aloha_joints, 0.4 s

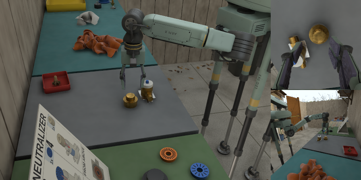R joints -54 115 81 90 64 98 -103, 736 38 947, 0 0 -100, 89 -45 0, 58. Torso joints 548. Base. Camera 1134 805 1484, -39 -74 -55, -89 46 2
[-0.941, 2.015, 1.413, 1.563, 1.116, 1.716, -1.792, 0.48, 0.548, 0.000, 0.000, 0.000]

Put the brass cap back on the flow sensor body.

[-0.925, 1.998, 1.460, 1.559, 1.146, 1.674, -1.863, 0.48, 0.548, 0.000, 0.000, 0.000]
